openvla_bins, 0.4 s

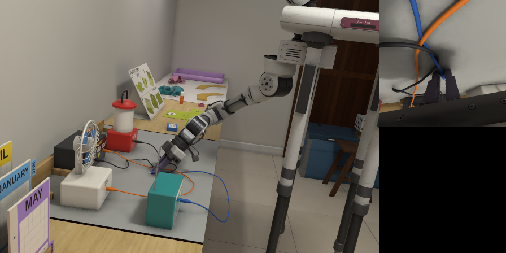R -127 166 1412, -67 74 1, 33 31 -89, 11. Base. Camera 1367, 11 -95 -28

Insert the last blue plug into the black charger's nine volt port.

128 125 127 128 128 128 0 128 128 128
